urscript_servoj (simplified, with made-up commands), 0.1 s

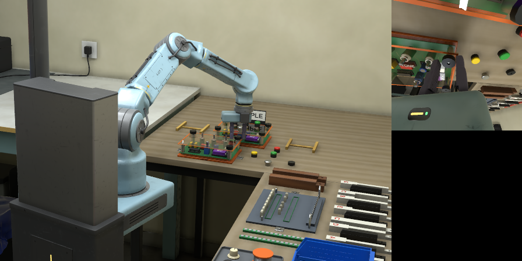R joints -15 63 -43 73 24 72 91, 691 -67 65, 0 0 -100, 59 -81 0, 32. Torso joints 579. Base. Camera -1336 -1071 775, 82 49 -30, 52 -85 4
servoj([-0.2663, 1.0973, -0.7524, 1.2698, 0.4220, 1.2513, 1.5926])
rq_move(142)
set_torso([0.579])
set_base([0.000, 0.000, 0.0000])

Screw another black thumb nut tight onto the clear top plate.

servoj([-0.2168, 1.0675, -0.6321, 1.2486, 0.3179, 1.2055, 1.2411])
rq_move(140)
set_base([0.000, 0.000, 0.0001])
